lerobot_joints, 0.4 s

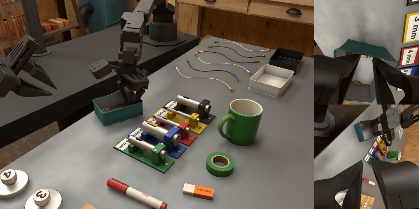R joints 17 -15 133 53 44 4, 347 -266 162, 27 66 -70, 25 66 71, 15. L joints 59 54 45 3 76 -51, 362 -42 23, 1 -11 -99, 94 -33 5, 24. Camera 885 -531 476, -55 64 -54, 76 65 1
{"right_j1.pos": 16.7, "right_j2.pos": -15.3, "right_j3.pos": 133.1, "right_j4.pos": 53.1, "right_j5.pos": 43.8, "right_j6.pos": 4.1, "right_grip.pos": 23, "left_j1.pos": 58.6, "left_j2.pos": 53.8, "left_j3.pos": 44.5, "left_j4.pos": 2.8, "left_j5.pos": 76.0, "left_j6.pos": -51.3, "left_grip.pos": 36}

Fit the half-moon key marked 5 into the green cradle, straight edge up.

{"right_j1.pos": 16.7, "right_j2.pos": -15.3, "right_j3.pos": 133.2, "right_j4.pos": 53.1, "right_j5.pos": 43.8, "right_j6.pos": 4.1, "right_grip.pos": 23, "left_j1.pos": 58.6, "left_j2.pos": 53.9, "left_j3.pos": 45.0, "left_j4.pos": 2.8, "left_j5.pos": 75.3, "left_j6.pos": -51.3, "left_grip.pos": 36}
